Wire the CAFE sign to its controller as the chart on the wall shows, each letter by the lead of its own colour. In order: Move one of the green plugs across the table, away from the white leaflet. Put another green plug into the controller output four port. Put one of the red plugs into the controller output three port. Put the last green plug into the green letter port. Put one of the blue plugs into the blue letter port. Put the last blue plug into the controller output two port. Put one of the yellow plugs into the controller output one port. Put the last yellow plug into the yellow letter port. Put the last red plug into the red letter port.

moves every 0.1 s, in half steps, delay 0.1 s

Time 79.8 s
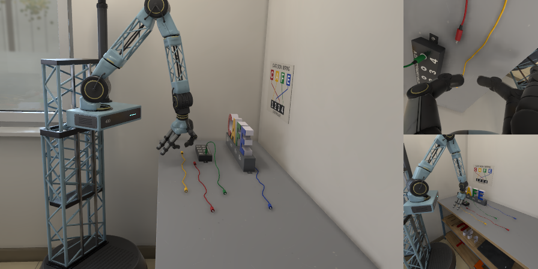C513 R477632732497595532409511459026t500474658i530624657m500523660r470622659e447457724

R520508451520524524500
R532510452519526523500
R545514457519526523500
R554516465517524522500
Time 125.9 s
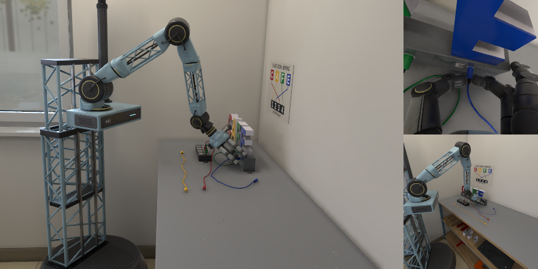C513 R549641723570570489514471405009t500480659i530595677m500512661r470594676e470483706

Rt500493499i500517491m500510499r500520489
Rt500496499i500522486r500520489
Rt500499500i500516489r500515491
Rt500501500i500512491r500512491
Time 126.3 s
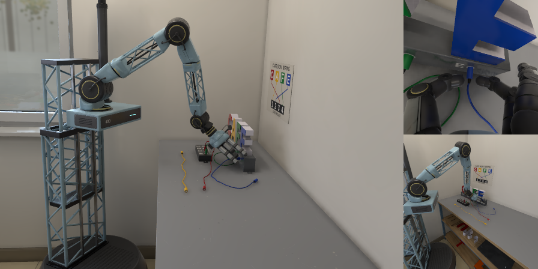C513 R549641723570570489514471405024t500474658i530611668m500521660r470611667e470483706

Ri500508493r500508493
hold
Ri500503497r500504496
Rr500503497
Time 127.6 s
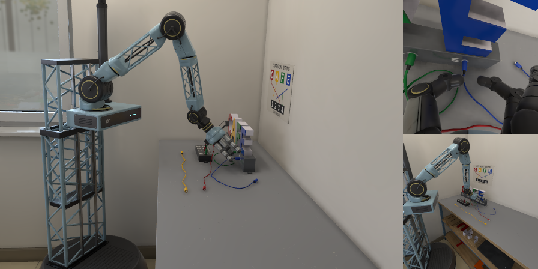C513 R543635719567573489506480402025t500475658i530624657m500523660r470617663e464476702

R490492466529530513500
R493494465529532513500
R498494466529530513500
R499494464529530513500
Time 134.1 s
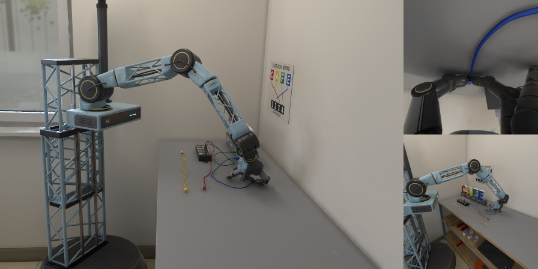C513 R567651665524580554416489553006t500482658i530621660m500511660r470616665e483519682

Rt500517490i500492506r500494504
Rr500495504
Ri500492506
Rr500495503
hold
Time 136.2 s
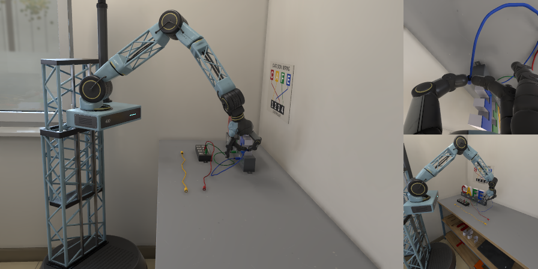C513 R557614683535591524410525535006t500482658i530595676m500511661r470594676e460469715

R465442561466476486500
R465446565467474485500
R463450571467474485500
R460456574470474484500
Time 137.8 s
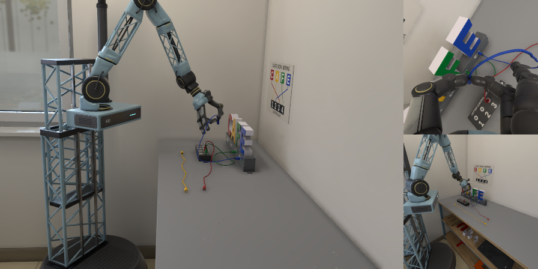C513 R521597749564573474431538439006t500482659i530595676m500511661r470594676e429447741

R460562574456500506500
R463568569455502508500
R466576564459504510500
R472580558463506510500
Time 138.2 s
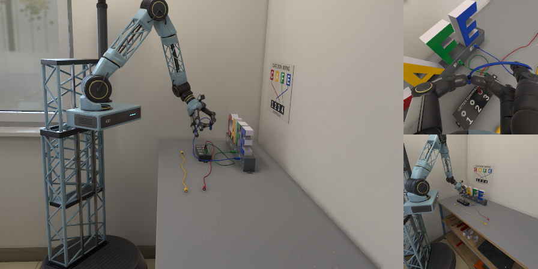C513 R513610763560565453430514430006t500482659i530595676m500511661r470594676e441462762

R476576546471506508500
R482568533481504505500t500517490i500499500m500475483r500499500
R488556523t500515491m500477485
R493544512497500501500t500512493i500497501m500482489r500497501
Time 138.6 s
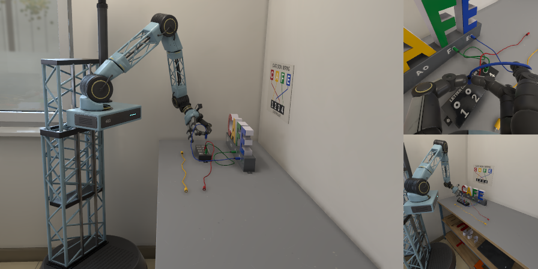C513 R508625772555558440428498431006t500482659i530594676m500511661r470594676e449478777

R496530507500500500500t500510495m500486492
Ri500500501r500500501
R500502500i500501500r500501500
hold
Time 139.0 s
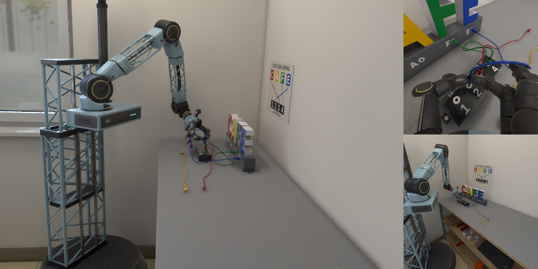C513 R508630773555558440428497431005t500482659i530593677m500511661r470593677e451481779

hold
hold
R498508499i500501499r500501499
R498516496502500501500
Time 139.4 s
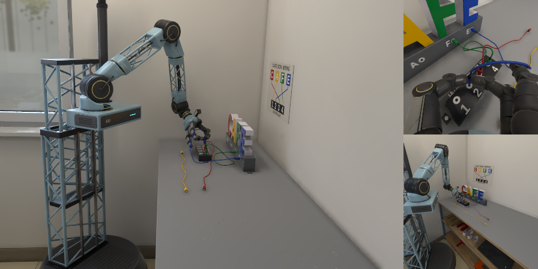C513 R508630773555558440428498431005t500482659i530593677m500511661r470593677e451481779

R498520496
R499518497502500501500
R498514499502498501500
R500508500
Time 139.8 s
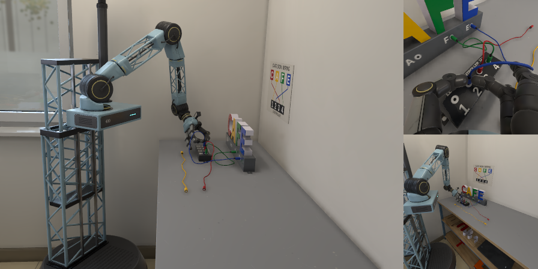C513 R507634773555559441428498431005t500482659i530594676m500511661r470594676e453484780

R500506500
R500508500
R500510500
R498510499t500510494i500501500m500484491r500501500
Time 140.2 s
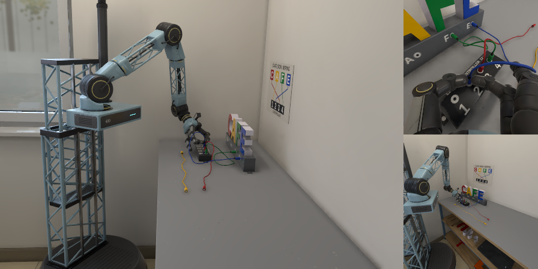C513 R507635773555559441428498430005t500482659i530594676m500511661r470594676e453485780

R498512499t500512493m500481489
R498514499t500514492m500479487
R498514499t500515491m500477485
R498516499t500517490m500474483
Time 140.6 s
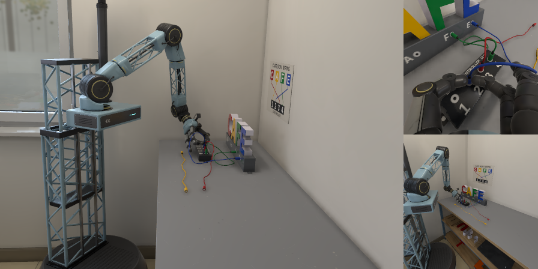C513 R507636773556559441428498430006t500482659i530595676m500511661r470595676e454486781

R499518497t500518488m500472480
R499514497
R499514497
hold
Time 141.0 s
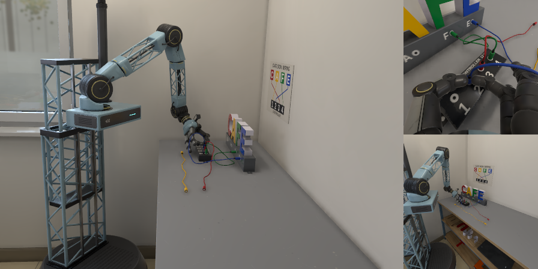C513 R507637773556559441428499430006t500482659i530595676m500511661r470595676e454487781

R499516497
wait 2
R499508497
R499500497m500472481
Rt500512492i500507496m500481487r500507496
Rt500501496i500520489m500498495r500517491
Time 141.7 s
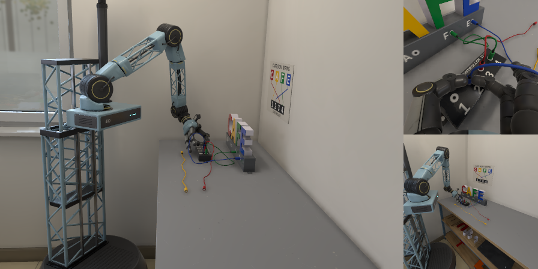C513 R507637773555559441428498430005t500482659i530596675m500511661r470596676e454486781

R499500497t500494499i500522487m500510498r500523487
Rt500493500i500516489m500512499r500520487
R500498500t500492500i500513490m500513501r500514489
Rt500496500m500506501
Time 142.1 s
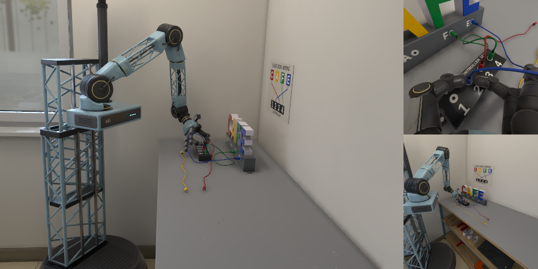C513 R507637773555559441428498430022t500476658i530619662m500521660r470621660e454486781

Rm500501501
Rr500504496
Rm500499500
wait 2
R496498514506500501500m500501500
R493494531513500501500
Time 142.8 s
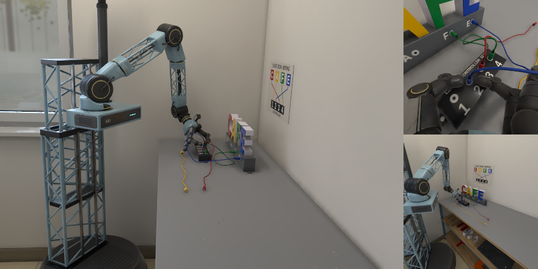C513 R507637774555560442428499430025t500475658i530625657m500523660r470622660e454486781

R486486546522500502500
R479480553528500503500e476456478
R472472553533500504500
R465470549531500503500
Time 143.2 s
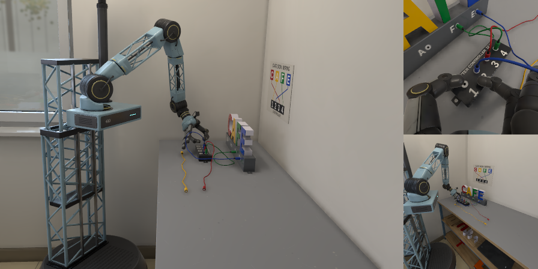C513 R503634784554570454428511431026t500475658i530624657m500523660r470622660e449477776

R466470536526500504500
R472476523520500503500i500500499
R484484511512500503500
Ri500502497
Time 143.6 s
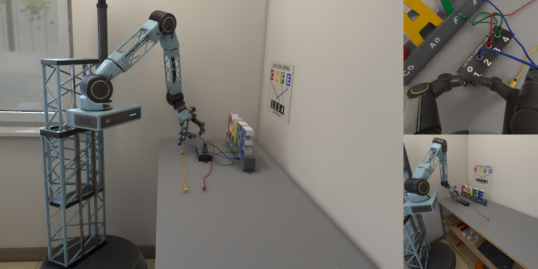C513 R498629790553577465428520433026t500475658i530621661m500524660r470622660e445469771

Ri500506494
hold
hold
Ri500508492
Ri500508491
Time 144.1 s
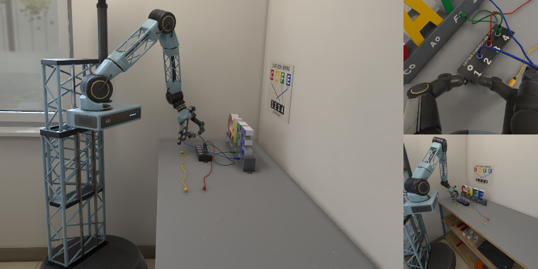C513 R498629790553577465428519433026t500475658i530620661m500524660r470622660e445469771

R501496498i500509490
R503484495502500501500i500510489
R505474491504500500500i500511487
R509466489i500511487
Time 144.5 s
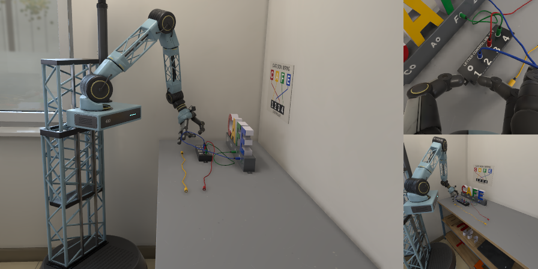C513 R498627790553578466428520433026t500475658i530624657m500524660r470622660e443467768

R512462484504502500500i500511487
R516460482509502501500i500510487
R520458475511502502500i500509488
R527456467513502501500i500508489
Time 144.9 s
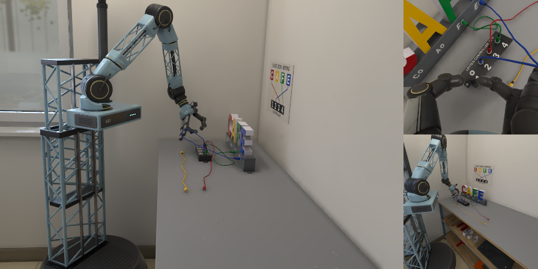C513 R501619787553580470428523435026t500475658i530630651m500524660r470622660e440460760

R534456460515502502500i500506490
R542458451520504503500i500505491
R545462445524506503500i500504494
R546466444529506502500i500497503
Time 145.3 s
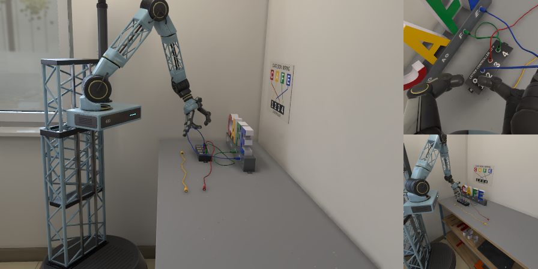C513 R509611778551583479426530440026t500475658i530633648m500524660r470622660e435452747

R542470446534506502500i500494506
R535474451538508502500i500495505
R528480458538508502500
R518486471532508501500
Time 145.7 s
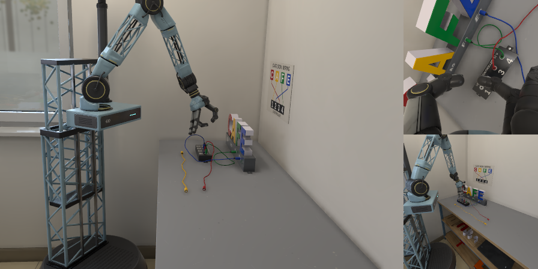C513 R517605768549587497423542453026t500475658i530624658m500524660r470622660e431447733

R510492480528506501500i500503497
R505494484526504500500e501498444
R505496484523504500500e506502436
R503498488519504500500e512506430
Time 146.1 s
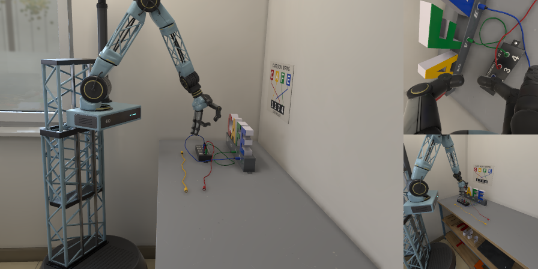C513 R519603764549586512421550465026t500475658i530623659m500524660r470622660e431446723

R502498492517504499500e515510425
R501498491517504499500e515512422
R502498489517504499500e514516419
R501498491517502499500e514520415
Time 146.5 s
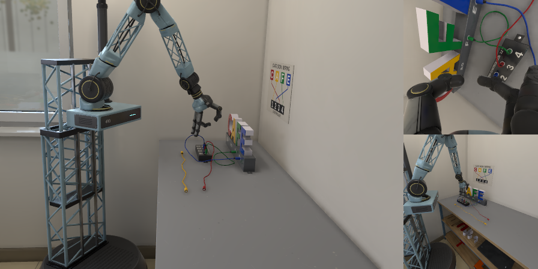C513 R519603763550584520420554474026t500475658i530623659m500524660r470622660e434449709

R501500491519502500500e515524411
R499500490519504500500e515526411
R501500491513502498500e510520434
Re505512465
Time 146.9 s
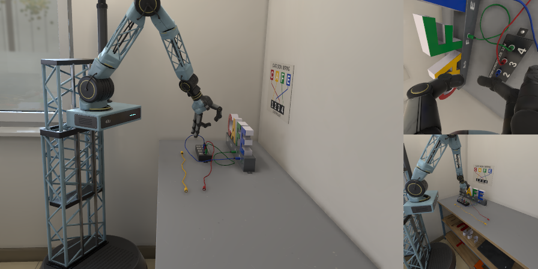C513 R519603761551581528419557483026t500475658i530623659m500524660r470622660e436453694

R501500503503500499500
hold
hold
R483498501
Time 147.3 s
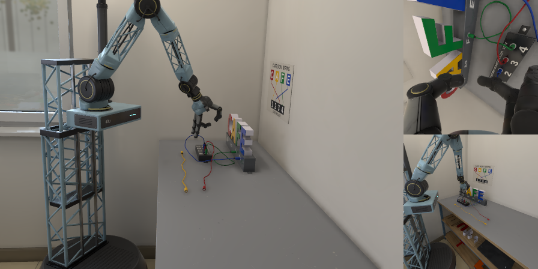C513 R519603761552580530420557484026t500475658i530623659m500524660r470622660e436453692

R466496505500500504500
R448496508500502512500
R441496508501504517500
R447498510502506520500
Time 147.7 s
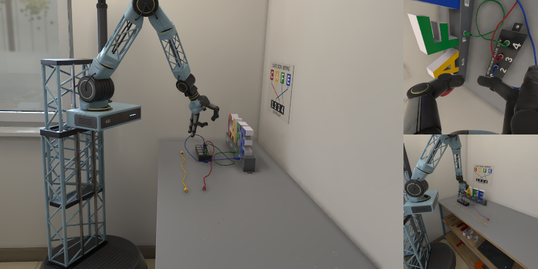C513 R511602762548583529417553485026t500475658i530623659m500524660r470622660e431449696

R456498506503506523500
R461500507503506523500
R461500507503506523500
R456500506504506524500e473480568
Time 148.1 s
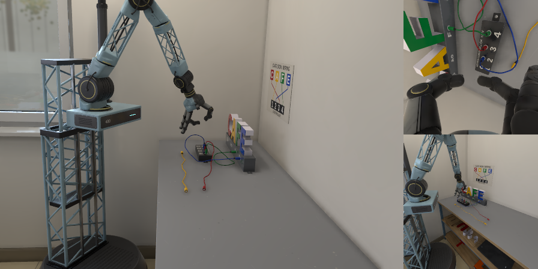C513 R502602764536588529409541490026t500475658i530623659m500524660r470622660e424443710

R454500507505506526500e478484555
R446506504506506532500e485490547
R436510508509506536500
R430516511511506535500
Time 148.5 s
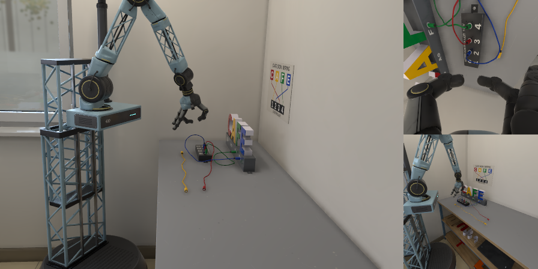C513 R491603765520592533403522496026t500475658i530623659m500524660r470622660e420441719

R425522511513506532500
R424532510517506527500
R424536510519504523500
R427542509519502519500
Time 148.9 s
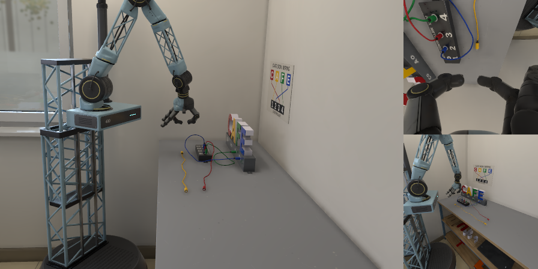C513 R477607768504592540400504502026t500475658i530623659m500524660r470622660e423442717

R433548510518500513500
R435556510515500509500
R441560508514502508500
R453560509512502507500e579572417
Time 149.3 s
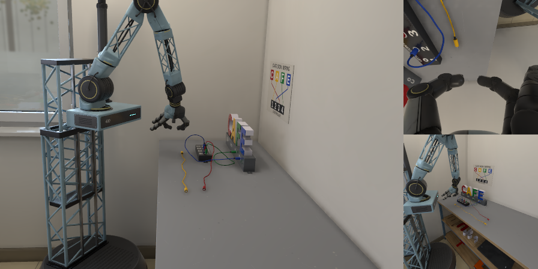C513 R461618770495586552400493503026t500475658i530623659m500524660r470622660e439453700

R464560509510502504500e577576432
R473562509506500501500e573576449
R485566509503500502500e572574478
R500568507e569566514
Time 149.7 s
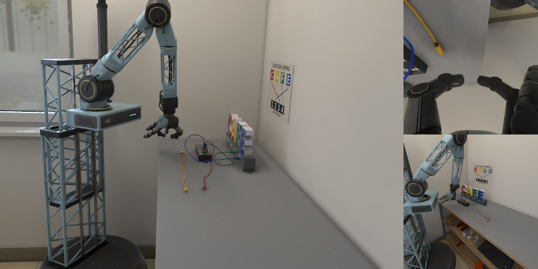C513 R454631773494582557401490503026t500475658i530623659m500524660r470622660e454469690

R523566505e559554529
R540556499e547548515
R554530488e524524507
R558506482e501492522
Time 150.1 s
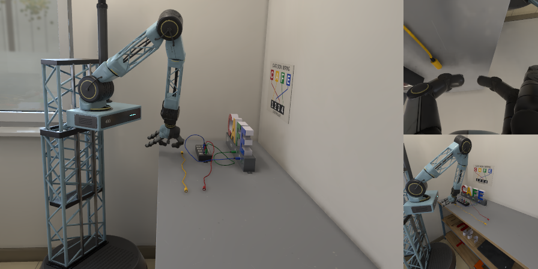C513 R460644773493582557401489503026t500475658i530623659m500524660r470622660e464479693

R557492479
R553486478
R548484475
R537486478
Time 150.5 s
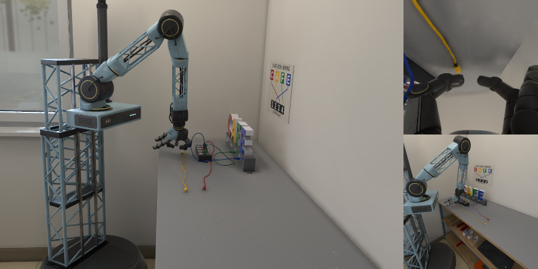C513 R471642768493582557401489503026t500475658i530623659m500524660r470622660e462474699

R525492485
R514496492
hold
hold
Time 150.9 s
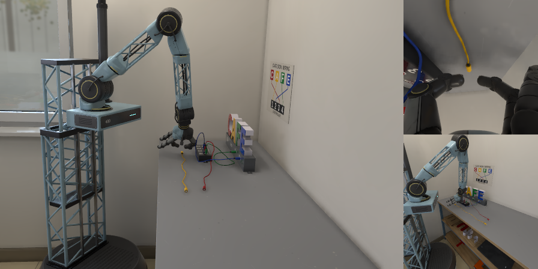C513 R476641766493582557401489503026t500475658i530623659m500524660r470622660e461472701

hold
hold
R500514504500502500500
R500530507
R501540510499504502500
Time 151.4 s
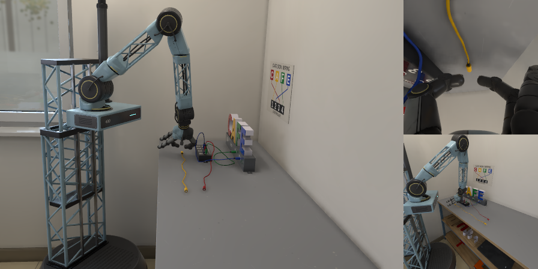C513 R476642767494582557401489504026t500475658i530623659m500524660r470622660e463476700

R501540510
R499532509498502499500
R499524506
R499514502
